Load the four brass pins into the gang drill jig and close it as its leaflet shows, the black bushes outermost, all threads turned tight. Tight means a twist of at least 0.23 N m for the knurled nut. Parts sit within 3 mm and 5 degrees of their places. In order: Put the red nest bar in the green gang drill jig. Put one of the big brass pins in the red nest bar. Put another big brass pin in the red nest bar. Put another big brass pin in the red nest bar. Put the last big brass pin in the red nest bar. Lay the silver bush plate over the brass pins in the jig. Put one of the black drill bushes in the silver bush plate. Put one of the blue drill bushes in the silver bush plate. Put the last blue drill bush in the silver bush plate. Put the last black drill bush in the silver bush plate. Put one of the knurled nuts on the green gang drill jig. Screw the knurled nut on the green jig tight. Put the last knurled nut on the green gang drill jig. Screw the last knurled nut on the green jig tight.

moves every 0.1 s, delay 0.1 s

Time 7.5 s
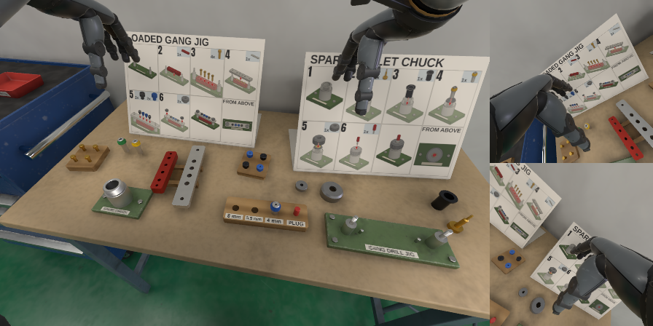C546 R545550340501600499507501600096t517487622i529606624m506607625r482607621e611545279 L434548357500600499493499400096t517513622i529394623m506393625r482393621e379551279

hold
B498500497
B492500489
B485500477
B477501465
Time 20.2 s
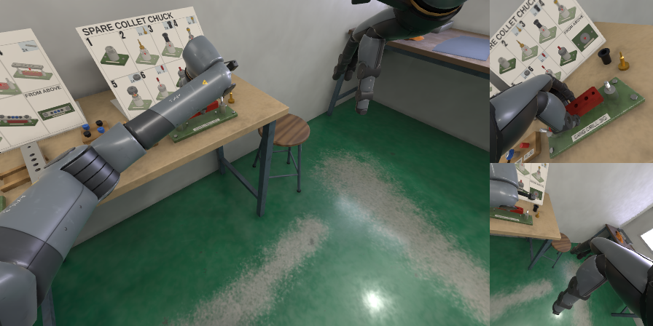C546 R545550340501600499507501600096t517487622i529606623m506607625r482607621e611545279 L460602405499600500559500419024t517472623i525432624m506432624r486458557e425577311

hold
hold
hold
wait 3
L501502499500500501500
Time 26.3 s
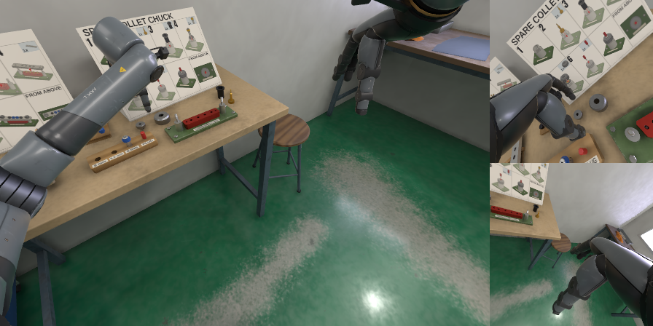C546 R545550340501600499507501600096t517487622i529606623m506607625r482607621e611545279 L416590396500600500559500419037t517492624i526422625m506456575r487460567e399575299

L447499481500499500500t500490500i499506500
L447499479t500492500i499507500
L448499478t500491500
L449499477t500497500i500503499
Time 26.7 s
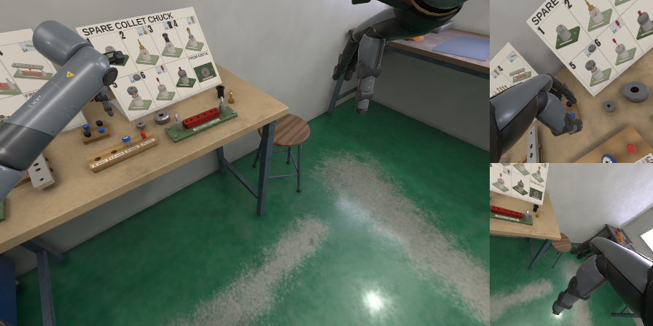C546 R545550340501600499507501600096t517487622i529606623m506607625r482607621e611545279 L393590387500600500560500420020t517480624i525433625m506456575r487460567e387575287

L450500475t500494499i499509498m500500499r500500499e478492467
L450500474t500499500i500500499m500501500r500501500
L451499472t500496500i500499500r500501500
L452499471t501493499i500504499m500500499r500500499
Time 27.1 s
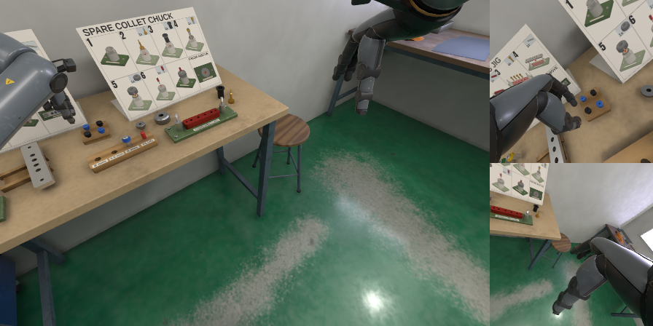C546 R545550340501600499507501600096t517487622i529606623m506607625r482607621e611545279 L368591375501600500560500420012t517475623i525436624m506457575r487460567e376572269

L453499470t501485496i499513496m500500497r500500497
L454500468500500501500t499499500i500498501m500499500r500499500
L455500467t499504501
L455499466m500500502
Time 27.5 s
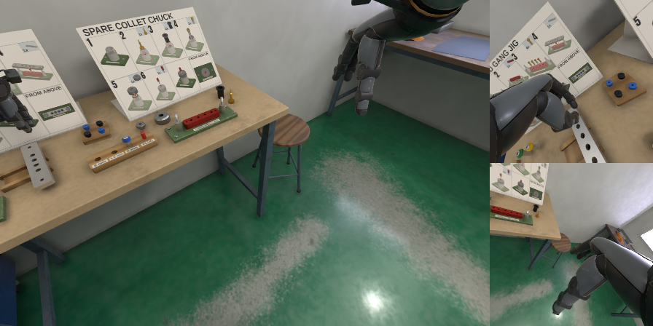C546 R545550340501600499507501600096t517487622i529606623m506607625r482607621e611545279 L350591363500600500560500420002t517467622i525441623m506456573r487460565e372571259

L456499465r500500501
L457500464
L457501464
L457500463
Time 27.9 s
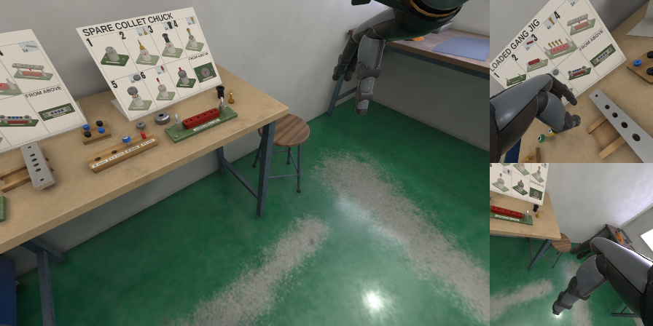C546 R545550340501600499507501600096t517487622i529606623m506607625r482607621e611545279 L329591345500600501560500420011t517473623i525435625m506456575r487460567e371574246

L457500463
L458500463
L458499463
L458499464e499494491
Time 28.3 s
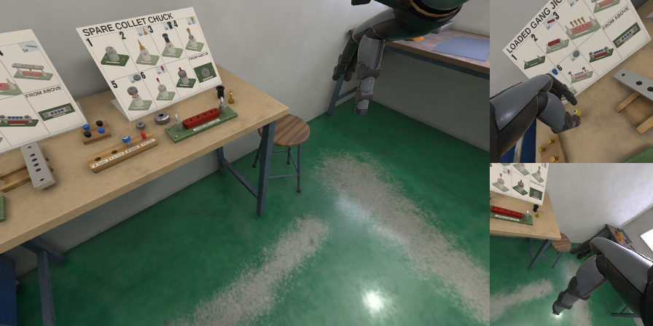C546 R545550340501600499507501600096t517487622i529606623m506607625r482607621e611545279 L312591331500600501560500420011t517473623i525435625m506456575r487460567e371575241

L457500464e498491495
L459501463500499501500e498492495
L469510461
L481520461
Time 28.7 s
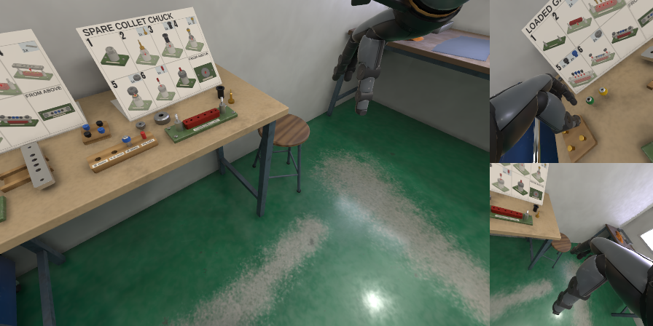C546 R545550340501600499507501600096t517487622i529606623m506607625r482607621e611545279 L293592312500600501560501420011t517473623i525435625m506456575r487460567e370573237

L495524470
L506521482
L507512492
L503504498
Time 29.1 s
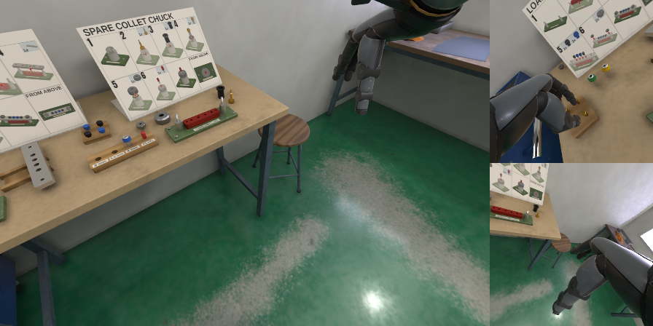C546 R545550340501600499507501600096t517487622i529606623m506607625r482607621e611545279 L293601303500600501561501420011t517473623i525435625m506456575r487460567e373580230

hold
hold
hold
hold
L500508502
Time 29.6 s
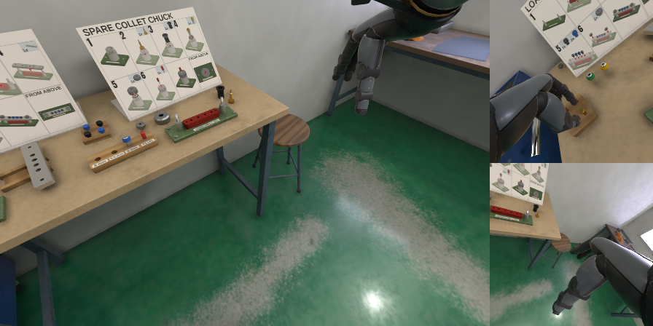C546 R545550340501600499507501600096t517487622i529606623m506607625r482607621e611545279 L293601303500600501561500420011t517473623i525435625m506456575r487460567e373580230

L499516505
L499519504
L500517502
L500510500
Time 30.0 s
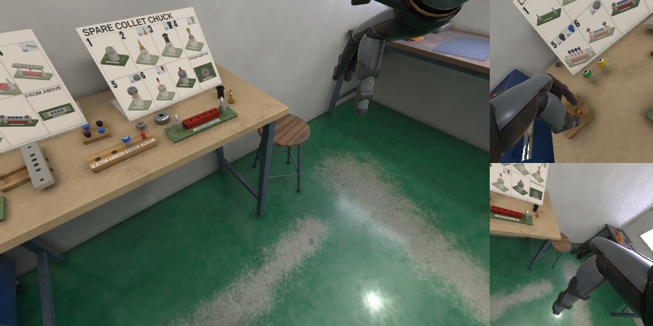C546 R545550340501600499507501600096t517487622i529606623m506607625r482607621e611545279 L293607304500600500561500420011t517473623i525435625m506456575r487460567e373581230

hold
hold
Lt500498500i500503500
Lt500495500i499506500
hold
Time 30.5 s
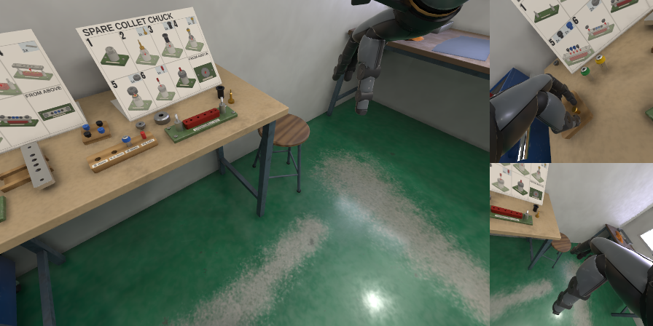C546 R545550340501600499507501600096t517487622i529606623m506607625r482607621e611545279 L293609304500600501561500420010t517473623i525435625m506456575r487460567e374583230

Lt500496500i499506499
Lt500496500i499506499
Li499506500
Lt501498499i500502499
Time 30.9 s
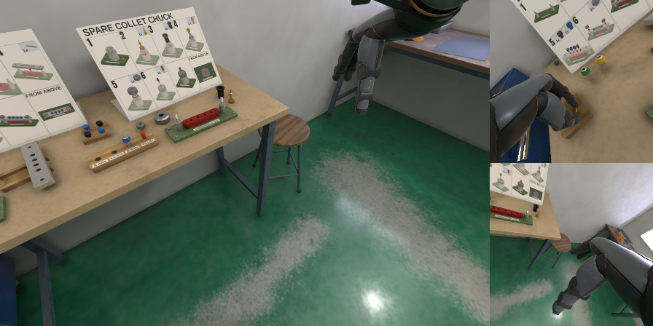C546 R545550340501600499507501600096t517487622i529606623m506607625r482607621e611545279 L293609304500600501561500420002t516468624i524442625m506456575r487460567e374583230

Lt501497499i500503498m500500497r500500498
Lr500500497
Lt501495499i500505499m500500497
Lm500500497r500500497
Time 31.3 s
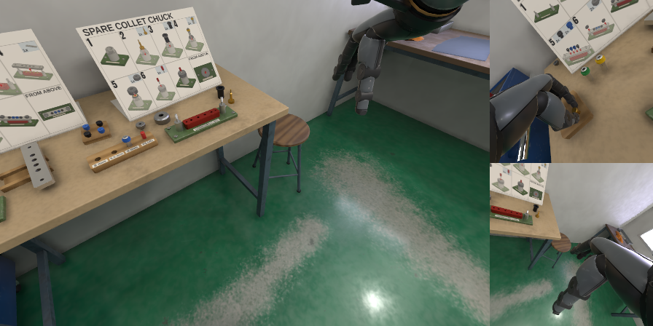C546 R545550340501600499507501600096t517487622i529606623m506607625r482607621e611545279 L293609304500600501561500420002t516468623i524443624m506456573r487460565e374583230

hold
hold
L500487500t501494499i500506498m500500499r500499499
L501473500t501493498i499507497m500500498r500499498
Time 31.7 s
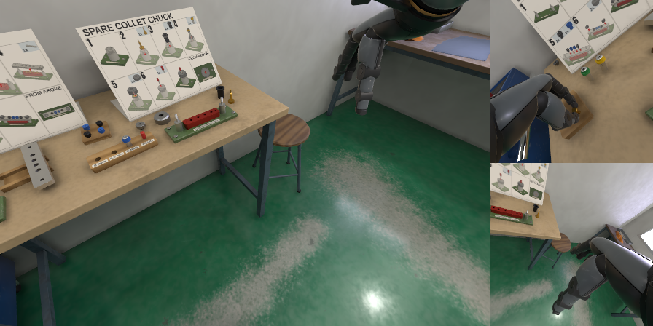C546 R545550340501600499507501600096t517487622i529606623m506607625r482607621e611545279 L293609304500600501561501420001t516467623i524443625m506456570r487460562e374583230

L507459504499500500500i499508497m500500497r500499498
L515454509m500500497r500499497
L526459518
L536473525m500499498e499495500
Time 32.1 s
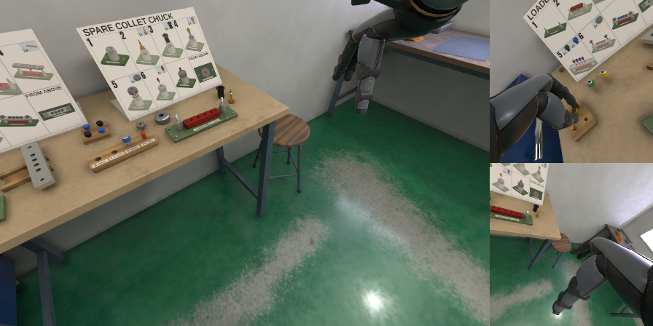C546 R545550340501600499507501600096t517487622i529606623m506607625r482607621e611545279 L297591307500600500561500421000t516467623i524444625m506456567r487458559e372576232

L542487530r500500499
L545497531500500499500
L545500532
L545500532
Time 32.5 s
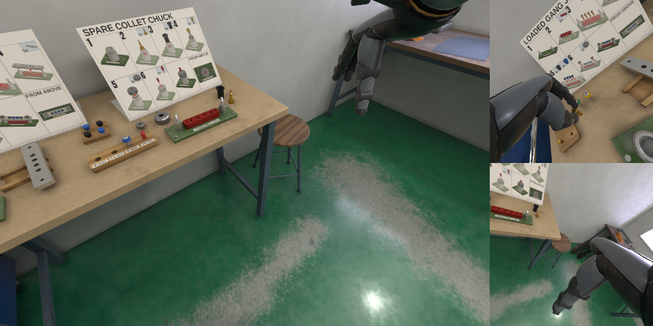C546 R545550340501600499507501600096t517487622i529606623m506607625r482607621e611545279 L315586320500600500561500421001t516467623i524444625m506455565r487458558e372578233

L545500532
L545500532e498495509
L545500532
L545500531
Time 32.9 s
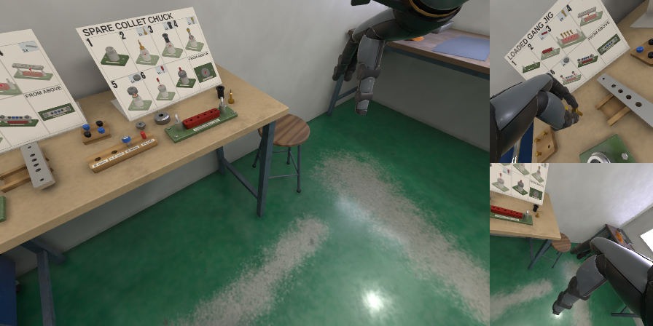C546 R545550340501600499507501600096t517487622i529606623m506607625r482607621e611545279 L333586333500600500561500421001t516467623i524444625m506455565r487458558e372577236

L546500531
L546500531
L545500531
L545499531
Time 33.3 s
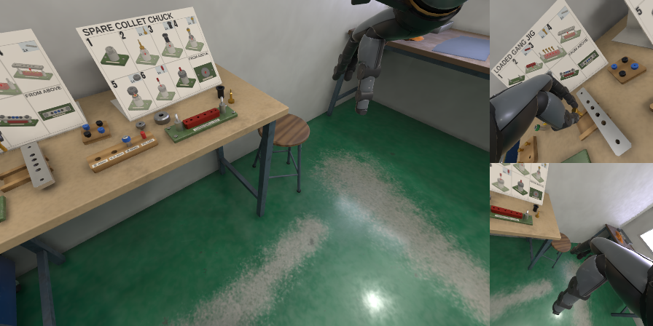C546 R545550340501600499507501600096t517487622i529606623m506607625r482607621e611545279 L352586346500600500561500421001t516467623i524444625m506455565r487458558e371573243

L546499531
L545500530
L545500530t503493499
L545500530501500499500
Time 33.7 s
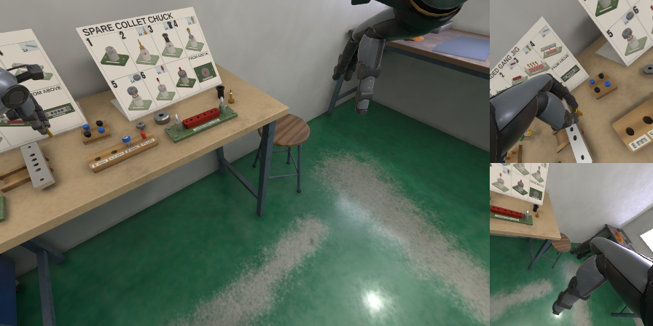C546 R545550340501600499507501600096t517487622i529606623m506607625r482607621e611545279 L372586360499600500561500421001t516467623i524444625m506455565r487458558e371565255

L544500530
L545500530500500499500
L546500530
L547500530
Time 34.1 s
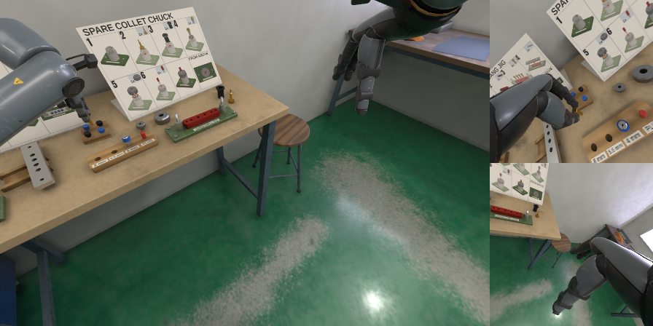C546 R545550340501600499507501600096t517487622i529606623m506607625r482607621e611545279 L392586373500600499561500421001t516467624i524444625m506455565r487458558e376566272

L547500530501500500500
L547500530
L547500529
L547500529
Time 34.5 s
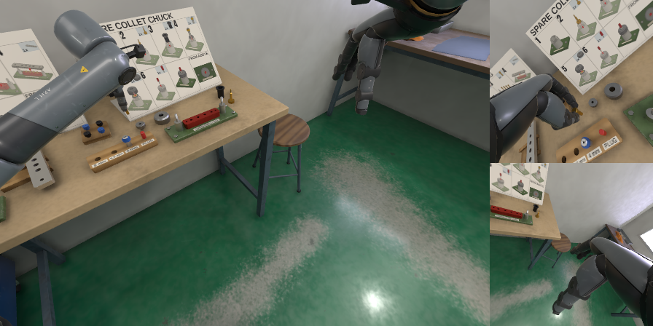C546 R545550340501600499507501600096t517487622i529606623m506607625r482607621e611545279 L413586387500600500561500421001t516467624i524443625m506455565r487458558e388570290

L547500529
L546500529
L547500529501500499500e541491527
L547500529e543488524
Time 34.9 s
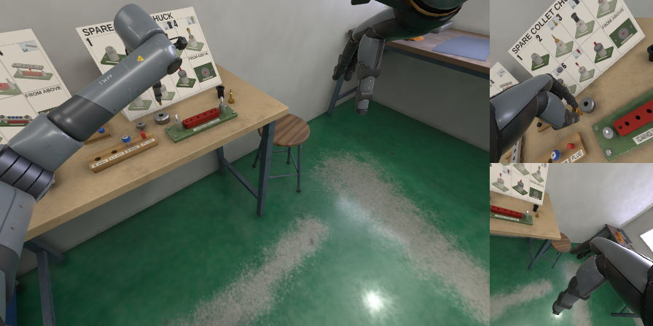C546 R545550340501600499507501600096t517487622i529606623m506607625r482607621e611545279 L433586399500600499561500421001t516467624i524443625m506455565r487458558e405569305

L547501528e546487521
L547505525
L545516516
L540526505
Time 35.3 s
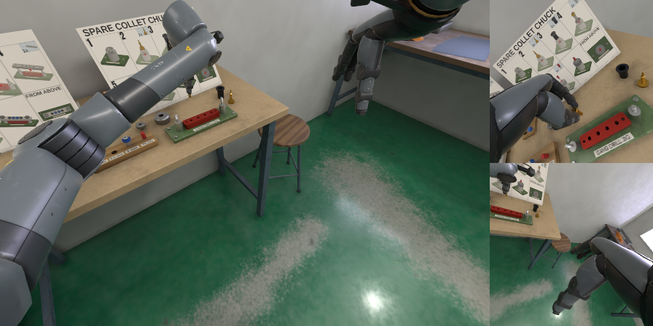C546 R545551340501600499507501600096t517487622i529606623m506607625r482607621e611545279 L454587411500600500561500421001t516467624i524443625m506455565r487458558e426564314

L528528496
L516524492
L506513494
L501505497
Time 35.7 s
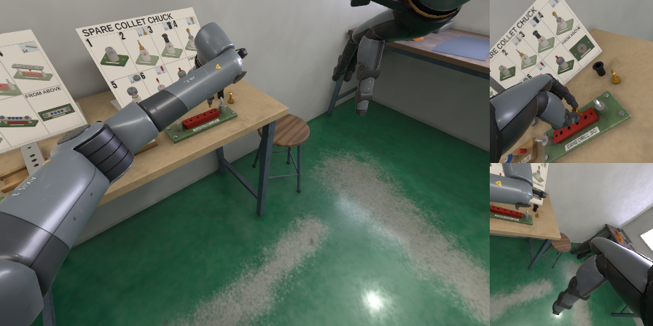C546 R545551340501600499507501600096t517487622i529606623m506607625r482607621e611545279 L467598411500600500561500421001t516467624i524443625m506455565r487458558e433569315

hold
L500500500
hold
L500503501498500499500
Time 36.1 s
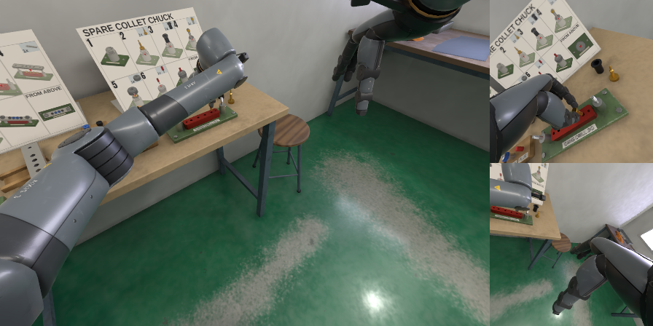C546 R545551340501600499507501600096t517487622i529606623m506607625r482607621e611545279 L467599410500600500561500421001t516467624i524443625m506455565r487458558e433569315

L499505502496500499500
L499505501
L499503501
L498503500
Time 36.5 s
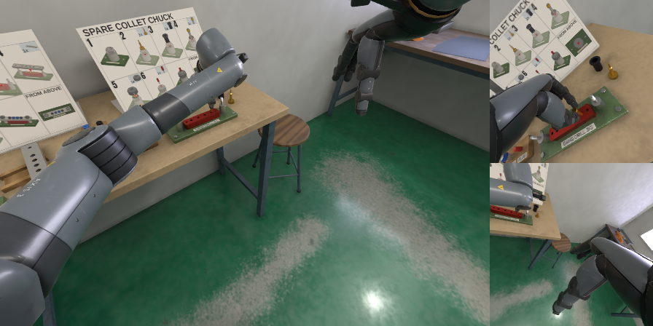C546 R545551340501600499507501600096t517487622i529606623m506607625r482607621e611545279 L467601411501600497561497421001t516467624i524443625m506455565r487458558e435569315

L498502500
L499502500
L500501500
hold
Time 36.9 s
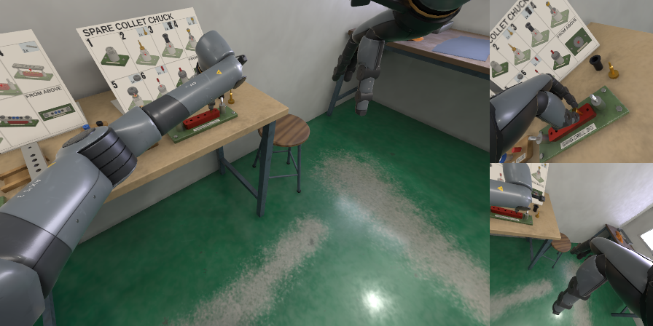C546 R545551340501600499507501600096t517487622i529606623m506607625r482607621e611545279 L467602411501600497561497421001t516467624i524443625m506455565r487458558e434569315

hold
L500507499
L500513499t502495498i500505498
L500511500t501498500i500502500
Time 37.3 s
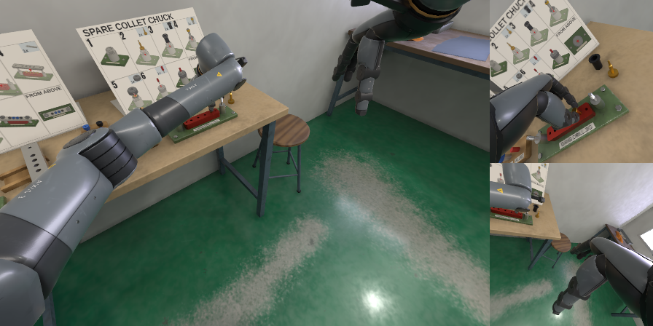C546 R545551340501600499507501600096t517487622i529606623m506607625r482607621e611545279 L467604411501600497561497421001t516467624i524443625m506455565r487458558e434570315

Lt500501500i500499500
Lt500501500i500499500
Lt500502500i500498500
Lt500502500i500498500
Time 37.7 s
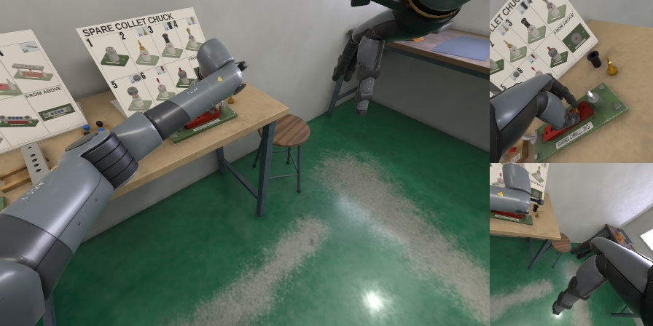C546 R545551340501600499507501600096t517487622i529606623m506607625r482607621e611545279 L467606411501600497561497421004t516468624i524442625m506455565r487458558e434571315

Lt500505500i500494500m500500502r500500501
Lt500503500m500501505r500501505
Lt500501500m500500506r500502506
Lm500500506r500501506
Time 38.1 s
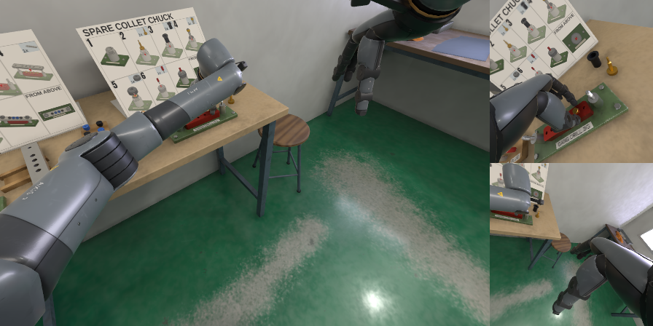C546 R545551340501600499507501600096t517487622i529606623m506607625r482607621e611545279 L467606411501600497561497421010t516472624i525436625m506456568r487459561e434571315

Lm500500505r500501504
hold
hold
L498487502t500501500i500499500r500500501
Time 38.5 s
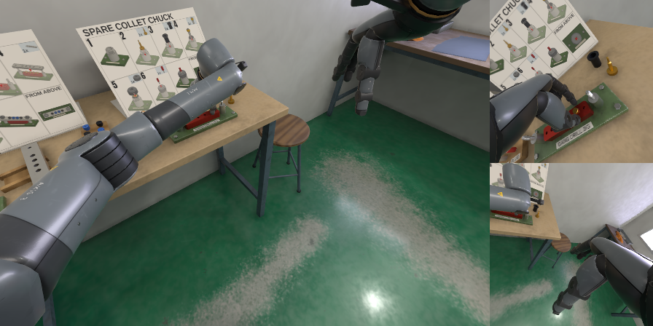C546 R545551340501600499507501600096t517487622i529606623m506607625r482607621e611545279 L467606411501600497561497421009t516472624i525436625m506456574r487460566e434571315

L493475506
L481468513
L468469516
L457478506e477487499
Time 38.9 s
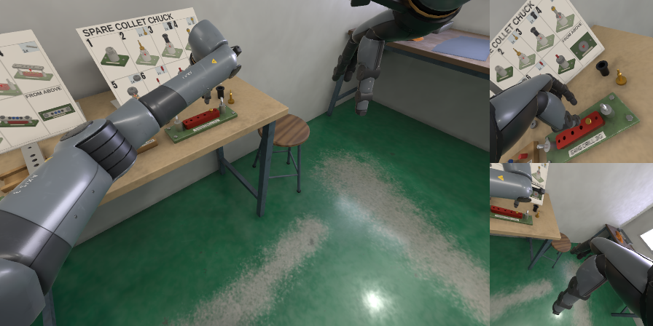C546 R545551340501600499507501600096t517487622i529606623m506607625r482607621e611545279 L461595415501600497561497421011t516472624i525435625m506456574r487460567e435566316

L450490492
L446498482
L446499479
L448500479
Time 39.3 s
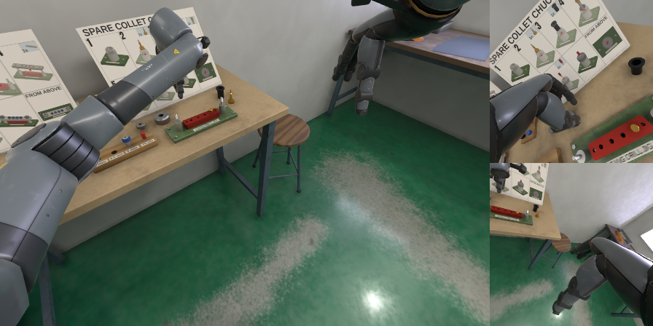C546 R545551340501600499507501600096t517487622i529606623m506607625r482607621e611545279 L437591410501600497561497421011t516473624i525435625m506456574r487460567e415566311

L449500480500500501500
L448500480
L448499479e463500474
L448499479e466499473
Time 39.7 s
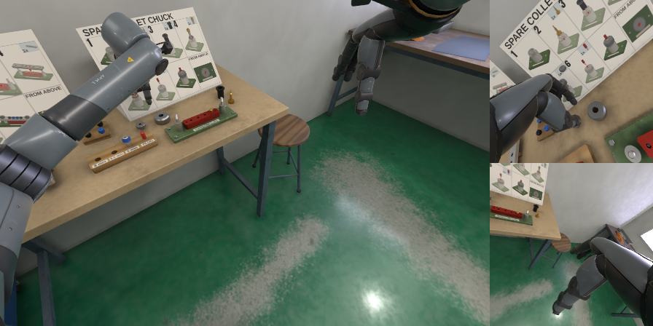C546 R545551340500600499507501600096t517487622i529606623m506607625r482607621e611545279 L414591401500600498561498421011t516473624i525435625m506456574r487460567e398569300

L448499478e468497471
L450500478500500500500
L450499477
L450500476
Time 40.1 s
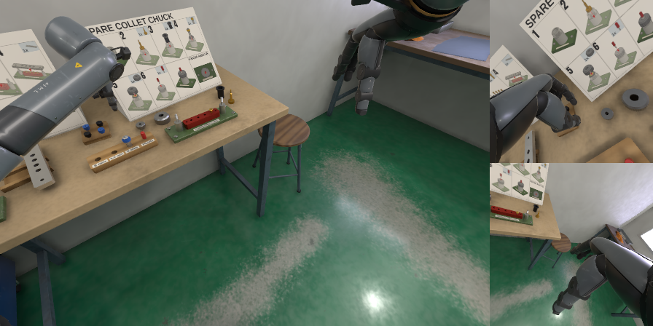C546 R545550340501600499507501600096t517487622i529606623m506607625r482607621e611545279 L394591393500600498561498421011t516473624i525435625m506456574r487460567e388568290

L451499475
L451499473
L452499472500500500500
L452500471
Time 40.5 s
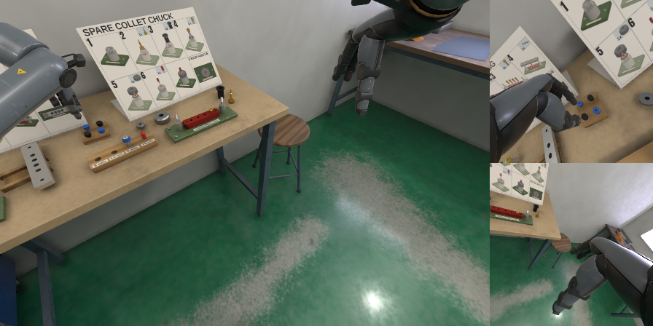C546 R545550340501600499507501600096t517487622i529606623m506607625r482607621e611545279 L370591380501600498561498421011t516473624i525435625m506456574r487460567e376564273

L454500471e486482465
L454499469500500501500e488478464
L455499469
L457500468
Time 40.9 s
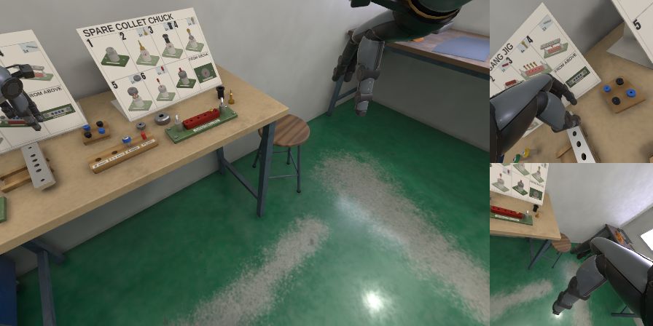C546 R545551340501600499507501600096t517487622i529606623m506607625r482607621e611545279 L350591367500600498561499421011t516473624i525435625m506456574r487460567e371555258

L458499468
L459500467500500500500
L458500465
L458501463500500500500
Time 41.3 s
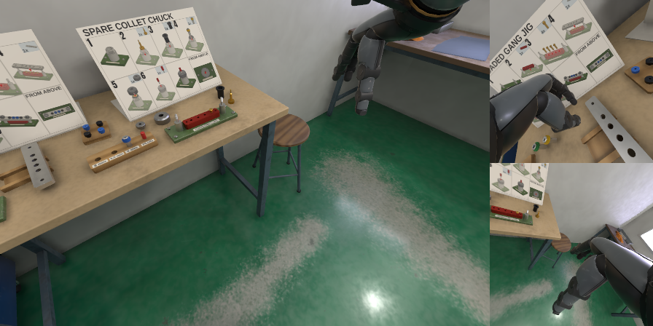C546 R545551340501600499507501600096t517487622i529606623m506607625r482607621e611545279 L333591354500600499561499421011t516473624i525435625m506456574r487460567e369552249

L457500462
L458500462
L459500462
L460500463500500501500
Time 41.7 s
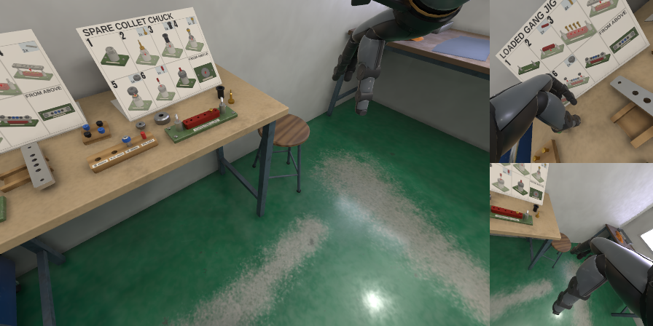C546 R545551340501600499507501600096t517487622i529606623m506607625r482607621e611545279 L315591337501600499561499421011t516473624i525435625m506456574r487460567e369560240

L460500463
L459500462e500499494
L458501462
L461507465
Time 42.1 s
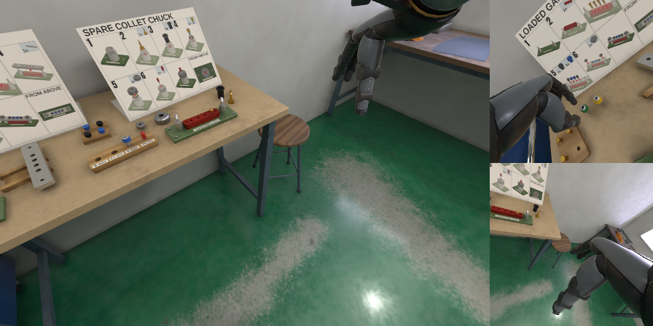C546 R545551340501600499507501600096t517487622i529606623m506607625r482607621e611545279 L295591318500600500561500421011t516473624i525435625m506456574r487460567e369562236

L466516468
L477522480
L489524491500499501500
L497516498
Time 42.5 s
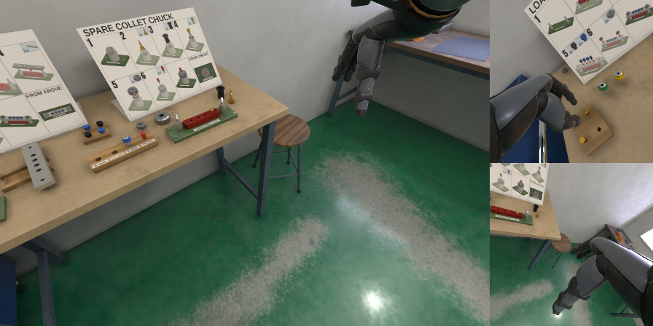C546 R545551340501600499507501600096t517487622i529606623m506607625r482607621e611545279 L285600309500600500561500421011t516473624i525435625m506456574r487460567e369565237

hold
L501500500
hold
hold
